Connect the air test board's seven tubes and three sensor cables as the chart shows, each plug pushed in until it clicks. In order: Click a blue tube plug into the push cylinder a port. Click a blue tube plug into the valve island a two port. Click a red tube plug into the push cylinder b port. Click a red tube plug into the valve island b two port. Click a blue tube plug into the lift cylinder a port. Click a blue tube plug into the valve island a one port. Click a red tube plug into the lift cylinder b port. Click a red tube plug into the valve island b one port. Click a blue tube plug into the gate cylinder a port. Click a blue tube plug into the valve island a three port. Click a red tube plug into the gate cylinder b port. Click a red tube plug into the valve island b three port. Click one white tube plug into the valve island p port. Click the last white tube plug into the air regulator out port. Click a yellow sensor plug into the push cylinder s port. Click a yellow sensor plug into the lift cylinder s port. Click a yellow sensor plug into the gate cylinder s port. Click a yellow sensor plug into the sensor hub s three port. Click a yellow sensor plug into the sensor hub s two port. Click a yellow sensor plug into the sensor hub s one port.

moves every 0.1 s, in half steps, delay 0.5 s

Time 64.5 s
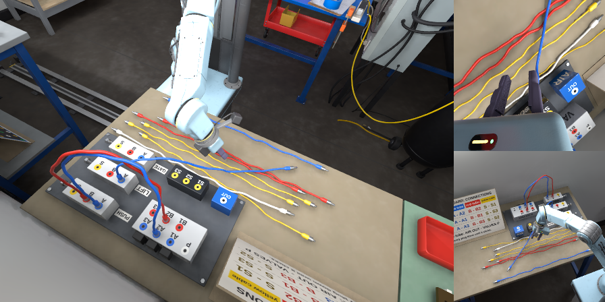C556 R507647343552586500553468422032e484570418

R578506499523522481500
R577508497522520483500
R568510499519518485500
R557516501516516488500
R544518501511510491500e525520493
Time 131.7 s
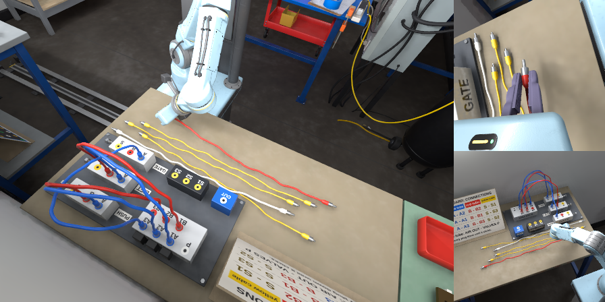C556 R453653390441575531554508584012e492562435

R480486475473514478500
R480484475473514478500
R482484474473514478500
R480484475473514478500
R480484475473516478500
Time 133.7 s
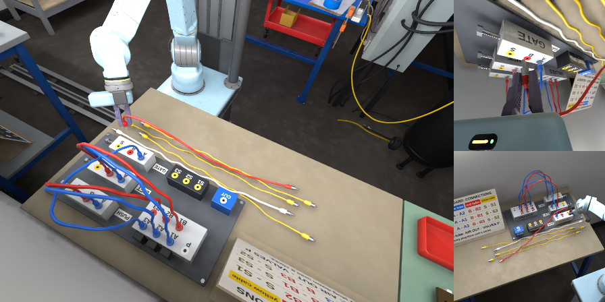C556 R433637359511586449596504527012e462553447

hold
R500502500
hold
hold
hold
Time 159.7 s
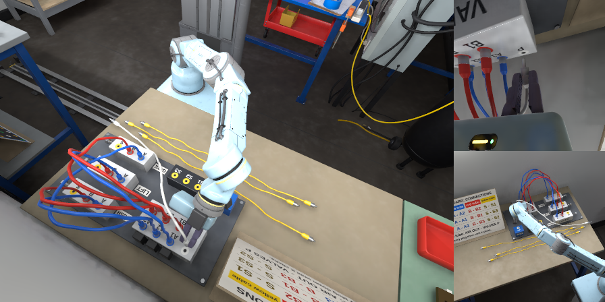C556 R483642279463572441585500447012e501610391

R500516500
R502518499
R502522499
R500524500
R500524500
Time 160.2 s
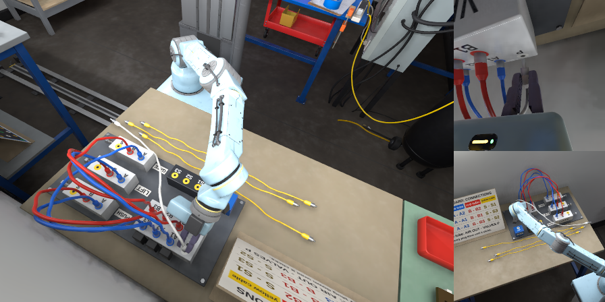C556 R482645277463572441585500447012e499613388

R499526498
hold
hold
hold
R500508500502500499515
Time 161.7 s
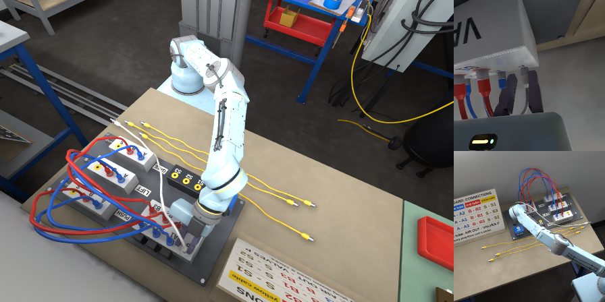C556 R483649277462571440585500447021e502614389

R529472556520484509500
R533478564524482511500
R537482575526482510500e527458550
R542488584523482510500
R542492592523482510500
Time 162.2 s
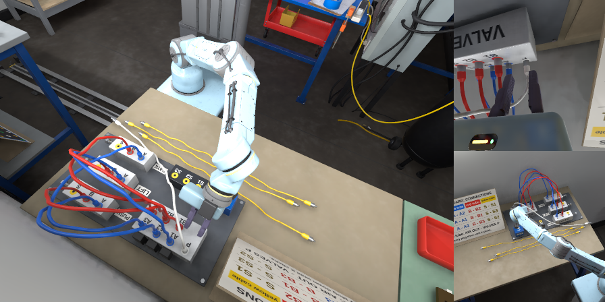C556 R489643287463574443587506451026e508605397

R538494593523482510500
R528498590524482511503
R508502578524484511503
R487504567527482512500
R462508555527480512500
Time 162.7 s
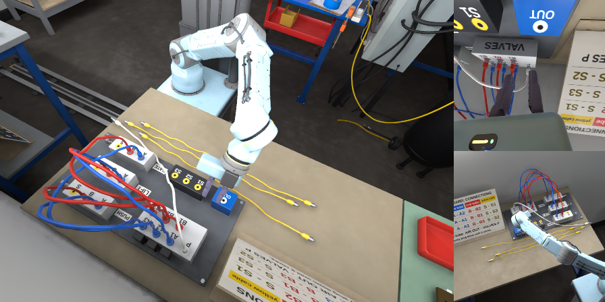C556 R499638307465582454593523470026e515592410

R447510550527480512504
R439512546530480512500
R440512543530478512500
R437512543528478513500
R438510544527480512500e479484506
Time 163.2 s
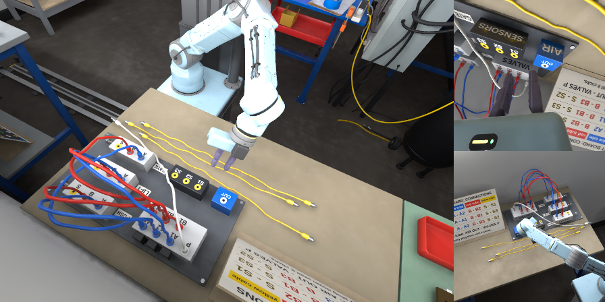C556 R503637327464587466593535491026e517580425

R437510543527480512500
R435510544528478513503
R437512543528478513500
R438510541527480512503
R438510541527480512500
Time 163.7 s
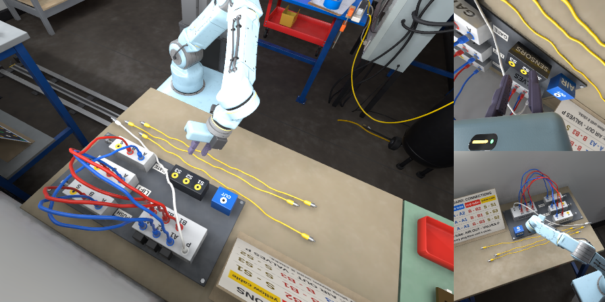C556 R485641342459590484587544523030e508573428

R437510543528478513500
R435510544528478513500
R437510543527480512500e490494503
R437508543527480512500
R438508541528478513503
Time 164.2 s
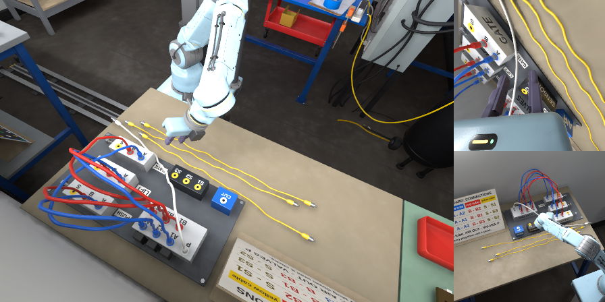C556 R468644354451587498574543552034e502569430

R437508540528478513500
R436510541528480513500
R437510543527480512500
R437508543527478512500
R440508540526478513500e499502496
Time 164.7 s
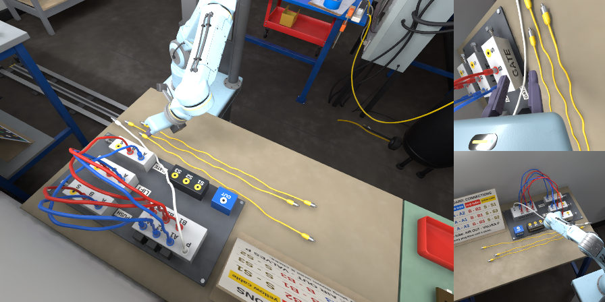C556 R451646366441580510557533576034e497566430

R440510537526480513500
R445514534523484510500
R451518529518486506500
R464518519512490506500
R474518513
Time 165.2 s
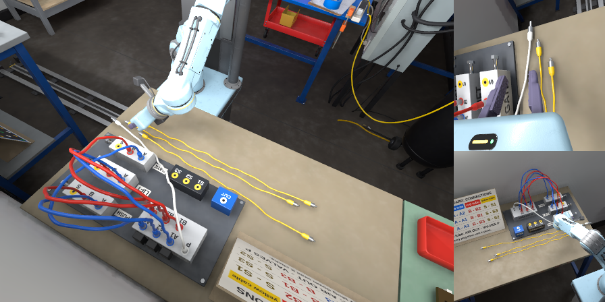C556 R435649376431570516538517591037e494565430

R485516507501498502500
R491512502
hold
hold
hold
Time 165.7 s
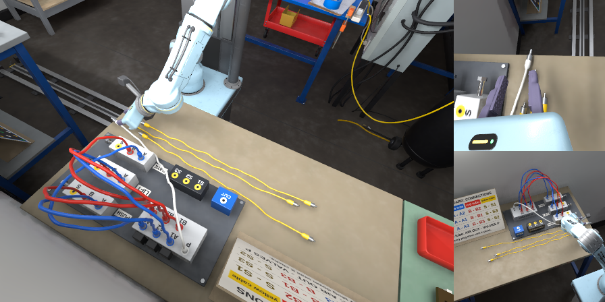C556 R420653385423561518523501597037e493567427

R492508503500502500492
R484516505501504502489
R473526508501504502500
R467532511500504500500
R472532510502504499500
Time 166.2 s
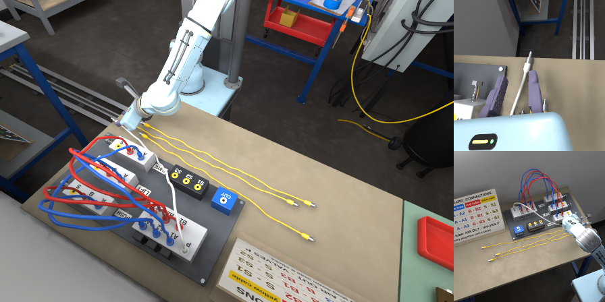C556 R419655386422560517522501597037e493568424

R482528504
R491522502
R494514502
R498506501
R498506501500500500500
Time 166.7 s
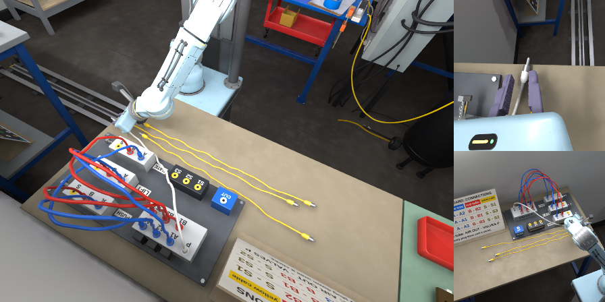C556 R412661388423560521526500597026e492572419

R498506501500500500490
R498506501500500500490
R498506501502500499481
hold
hold
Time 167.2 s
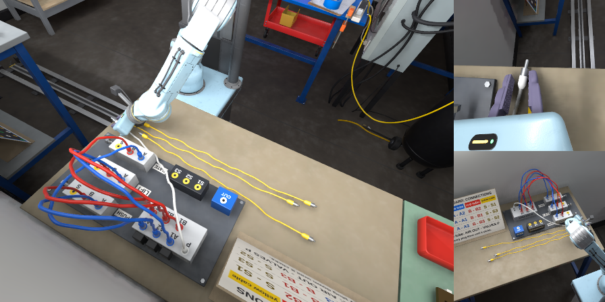C556 R411665388423560521526500596026e492575415

hold
hold
hold
hold
hold
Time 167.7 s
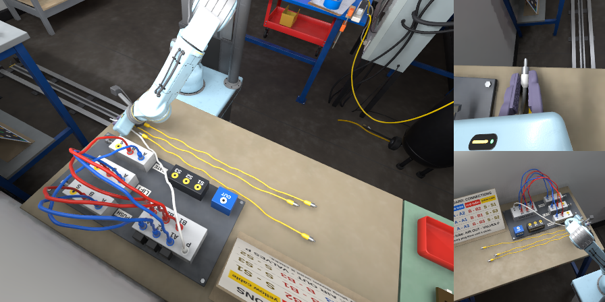C556 R411665388422560521526500597012e492575414

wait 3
R500498503499502498500
R502490503
R506474501496504495500
R512458496491508492500
R523446494484512490500e481456556
R537438491480514485500e481452569
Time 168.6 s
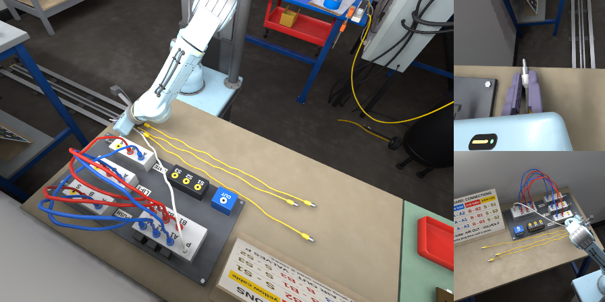C556 R411665388422560521526500597012e492575414

R549436491478518482500
R558436490475520481500
R566438486475520481500
R570440485475520481500
R572442484477520480500
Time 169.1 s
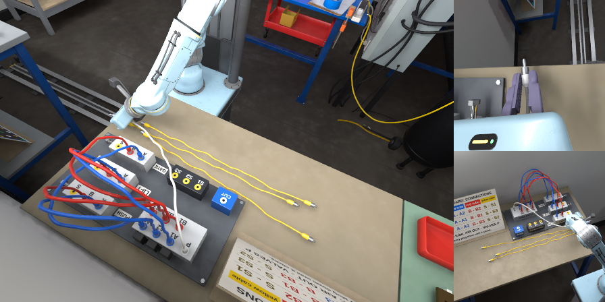C556 R414657388427566521532506595012e488567424

R572444484477520480500
R569448481475520481500
R568454479475520481500
R565458476477520480500
R563462476474518480500
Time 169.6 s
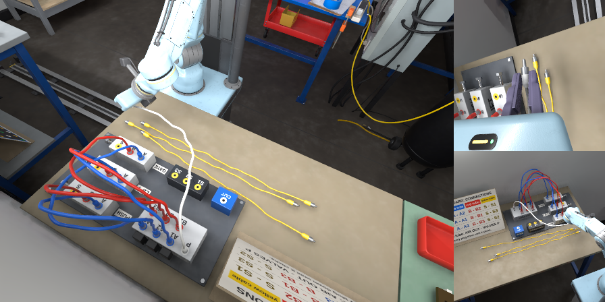C556 R430639384443581515550520584012e482556443

R561466474474518480500
R560468473475520481500
R562468471475520481500
R562466471474518480500
R560468470475518479500
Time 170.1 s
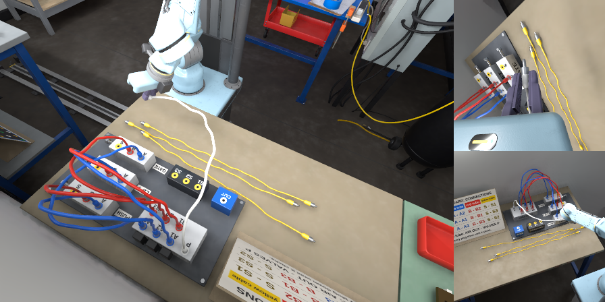C556 R449625379460592503569527567012e477552454

R564470467477520480500
R567472465475520481500
R565474463475518481500e515502503
R567474462474518480500e520502502
R569476461475518481500
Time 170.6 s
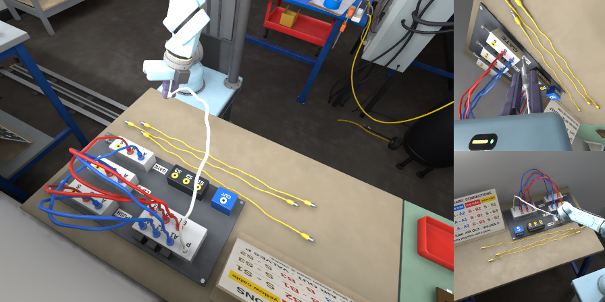C556 R466616371476596485584528546012e474551458

R569478458475518481500
R569482455476518483500
R574486449478516485500
R578494441482514487500
R574502436484512487500
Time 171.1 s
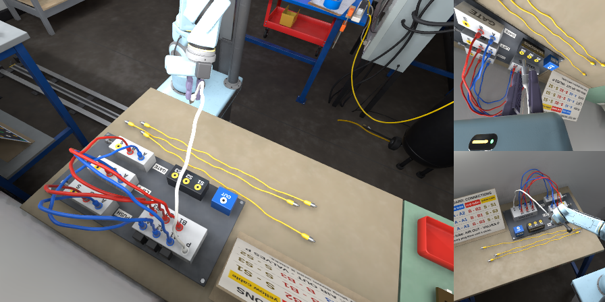C556 R484608361489593466595520523012e478551459

R572510433486510488500
R554524436488508492500
R530540441491506495500
R500556446493504495500
R477572449
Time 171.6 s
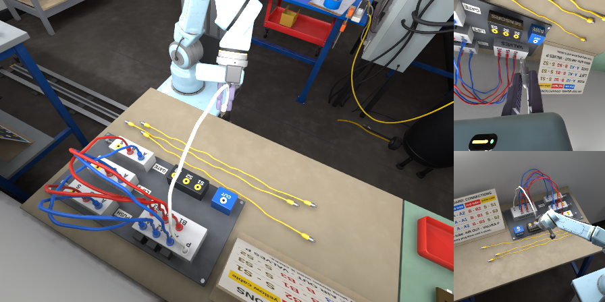C556 R503604347495585448600508504012e488555453

R465580453e510524454
R464586455
R471582454498500501500
R476572457
R488560466
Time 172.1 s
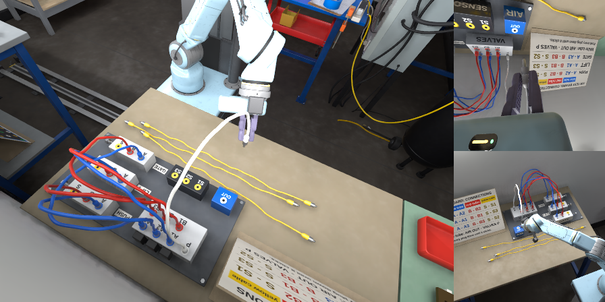C556 R515612330497580440600501497012e500563440

R494546474
R496528485
R498516494
R499508498
R500504500
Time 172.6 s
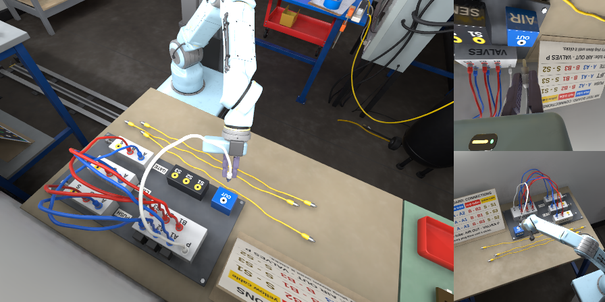C556 R507634317497580440600501496012e502570426

R500502500
hold
hold
hold
R498504494
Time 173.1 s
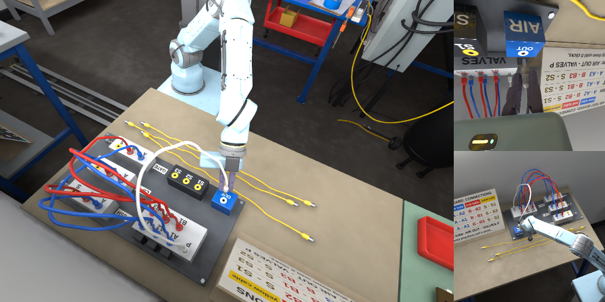C556 R506642313497580439600501496012e502574421

R497508487
R497510487
R498508491
R499510496
R500514500
R501516502
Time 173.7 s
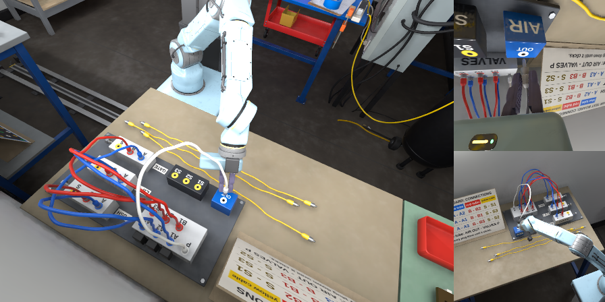C556 R506643312497580440600501496012e502575421

R500518500
R500522500
R501524502
R501522502
R501524502
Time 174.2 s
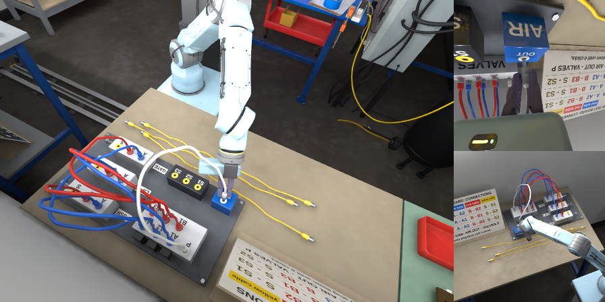C556 R506646311497580439600501496012e502576418

R500522500
hold
hold
R501520502
R501524502
